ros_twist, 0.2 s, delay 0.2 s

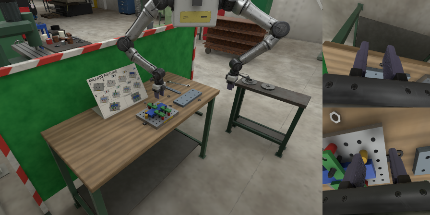R 249 -253 979, 0 0 -100, -73 69 0, 42. L 249 280 1040, 0 0 -100, 79 -62 0, 28. Base. Camera 1514 -259 1739, -82 1 -57, 2 100 -1

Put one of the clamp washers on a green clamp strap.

right_twist: {linear: {x: -0.185, y: 0.107, z: -0.080}, angular: {x: 0.00, y: 0.00, z: 0.00}}
right_gripper: {position: 0.042}
left_twist: {linear: {x: 0.000, y: 0.000, z: 0.000}, angular: {x: 0.00, y: 0.00, z: 0.00}}
left_gripper: {position: 0.028}
cmd_vel: {linear: {x: 0.000, y: 0.000}, angular: {z: 0.00}}
